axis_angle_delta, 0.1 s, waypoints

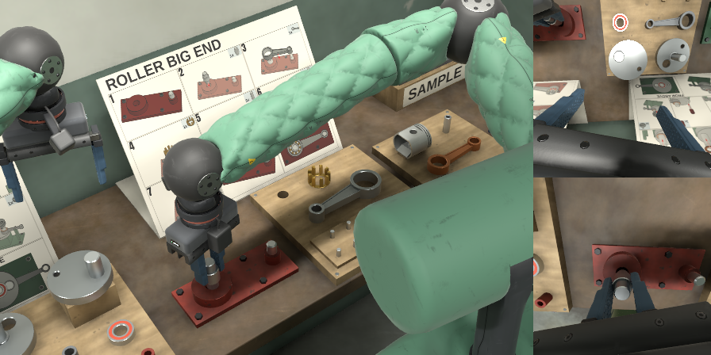R 534 245 917, 0 0 -100, 53 -85 0, 27. L 628 431 1083, 2 5 -100, -2 100 5, 110. Camera -211 351 1743, 73 -21 -65, -31 -95 -5

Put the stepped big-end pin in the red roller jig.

right position: -0.3 -0.1 -1.5; rotation: -0.03 -0.01 1.00 0.2; gripper: 0.0
left position: 0.0 0.1 -0.1; rotation: -0.86 0.40 -0.31 1.0
